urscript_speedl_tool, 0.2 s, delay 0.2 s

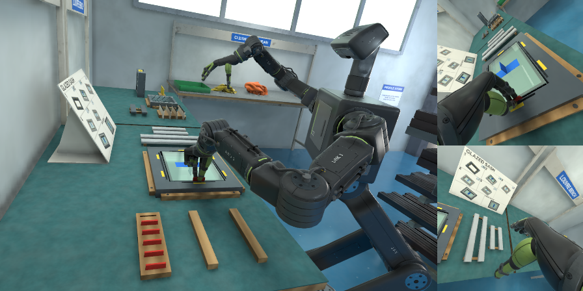R 13 160 1262, -17 99 2, -98 -17 10, 96, tips 15 -12 123, 21 106 124, 4 106 125, -13 107 122, -28 104 102. L -5 407 819, -3 100 5, 34 6 -94, 0, tips 15 -38 124, 24 -53 126, 6 -53 125, -10 -43 56, -22 -42 50. Base. Camera 454, 5 34 94, 99 -14 0

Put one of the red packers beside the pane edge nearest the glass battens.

speedl(in_tool([0.000, 0.000, 0.000, 0.00, 0.00, 0.00]), a=5) # right
rq_move(0) # right
set_thumb([0.000, 0.000, 0.000]) # right
set_index([0.000, 0.000, 0.000]) # right
set_middle([0.000, 0.000, 0.000]) # right
set_ring([0.000, 0.000, 0.000]) # right
set_little([0.000, 0.000, 0.000]) # right
speedl(in_tool([0.000, 0.001, -0.015, 0.00, 0.00, 0.00]), a=5) # left
rq_move(230) # left
set_thumb([0.001, 0.024, 0.001]) # left
set_index([0.002, -0.019, 0.000]) # left
set_middle([0.001, -0.024, 0.001]) # left
set_ring([0.000, 0.000, 0.000]) # left
set_little([0.000, 0.000, 0.000]) # left
set_base([0.000, 0.000, 0.00])
